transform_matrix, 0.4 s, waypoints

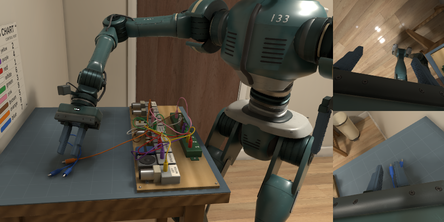R 568 -236 65, 60 38 -70, 53 -85 0, 26. L 379 334 227, 0 0 -100, 0 -100 0, 110. Base. Camera 862 368 444, -68 -63 -37, -69 72 5
right matrix: 0.594 0.534 0.602 0.568 0.375 -0.846 0.380 -0.236 0.712 0.000 -0.702 0.065; gripper: 0.026
left matrix: 1.000 0.000 0.000 0.379 0.000 -1.000 0.000 0.334 0.000 0.000 -1.000 0.227; gripper: 0.110
base: 0.000 0.000 0.000

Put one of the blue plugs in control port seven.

right matrix: 0.597 0.528 0.604 0.568 0.371 -0.849 0.376 -0.236 0.711 0.000 -0.703 0.057
left matrix: 1.000 0.000 0.000 0.379 0.000 -1.000 -0.001 0.333 0.000 0.001 -1.000 0.227
